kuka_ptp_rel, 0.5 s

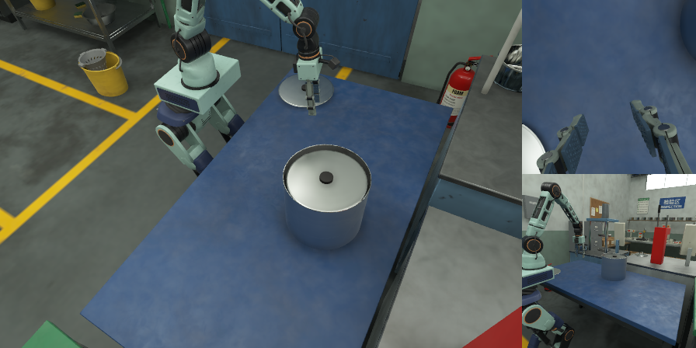R joints 15 18 24 114 -10 43 1, 483 47 196, 11 2 -99, 24 -97 1, 58. Torso joints 330. Base. Camera 865 -817 971, -38 51 -77, 86 51 -9

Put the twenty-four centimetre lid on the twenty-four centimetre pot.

PTP_REL {A1 -11.85, A2 1.16, A3 2.99, A4 8.07, A5 -4.96, A6 -7.53, A7 6.94}
